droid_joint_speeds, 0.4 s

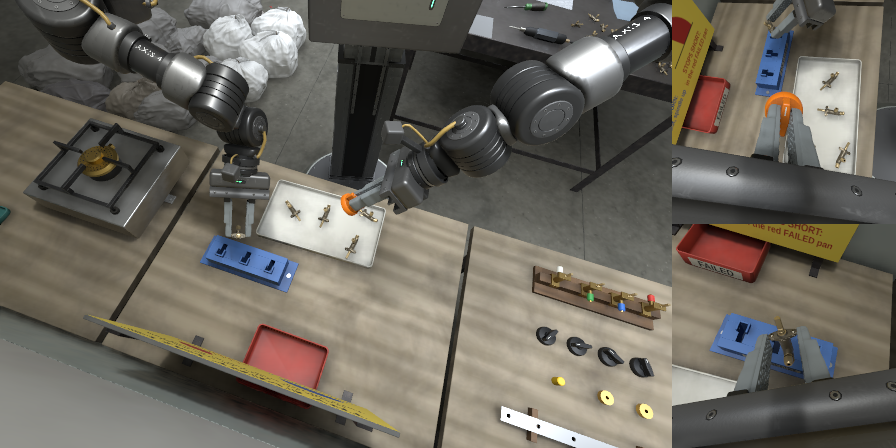R joints 89 45 -111 124 -60 -59 -37, 560 -289 957, 73 -6 -68, 16 -95 25, 28. L joints 113 14 -125 100 -14 14 -104, 541 -53 1081, 6 -67 -74, -93 24 -29, 10. Torso joints 780. Base. Camera 822 -107 1562, -43 3 -90, -5 100 5

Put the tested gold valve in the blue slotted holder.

[0.23, -0.22, -1.00, -0.06, 0.93, -0.77, 0.55, 1.00, 0.02, 0.02, 0.01, 0.01, 0.00, 0.02, 0.01, 1.00, -0.013, 0.000, 0.000, 0.000]
